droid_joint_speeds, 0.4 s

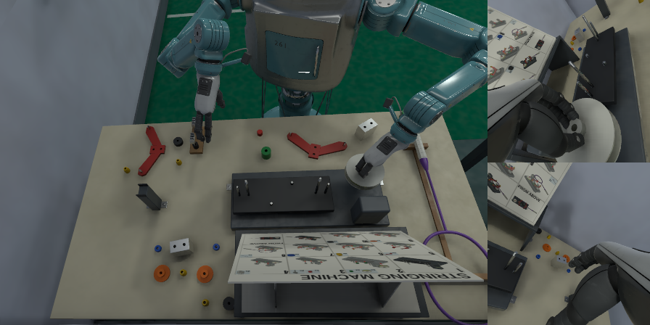R joints 84 18 -43 103 41 -116 51, 556 -110 318, 0 0 -100, 100 0 0, 96, tips 15 -12 123, 21 106 124, 4 106 125. L joints 78 80 -69 116 82 -53 7, 488 326 170, 0 -1 -100, -87 50 0, 18, tips 15 -31 124, 24 -65 125, 6 -63 125. Torso joints 248. Base. Camera 961 187 972, -41 -24 -88, -34 93 -9

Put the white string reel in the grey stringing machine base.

[0.00, 0.00, 0.00, 0.00, 0.00, 0.00, 0.00, 0.00, 0.000, 0.000, 0.000, 0.000, 0.000, 0.000, 0.000, 0.000, 0.000, -0.04, 0.03, -0.01, -0.03, 0.02, 0.06, -0.06, 0.97, 0.000, 0.000, 0.000, 0.000, 0.000, 0.000, 0.000, 0.000, 0.000, 0.000, 0.000, 0.000, 0.000]
